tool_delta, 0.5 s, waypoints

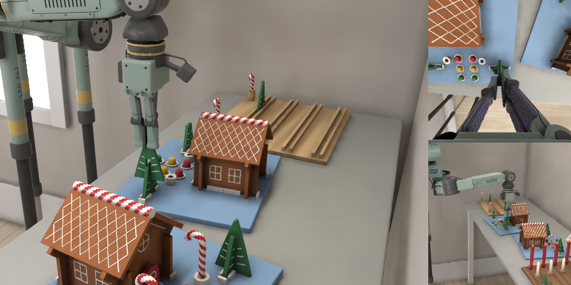R -106 343 795, 0 100 -1, -28 0 -96, 7. Base. Camera 474, 1 40 91, 100 -3 0

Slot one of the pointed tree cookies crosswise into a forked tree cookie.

R500500532500500500501 B500500500
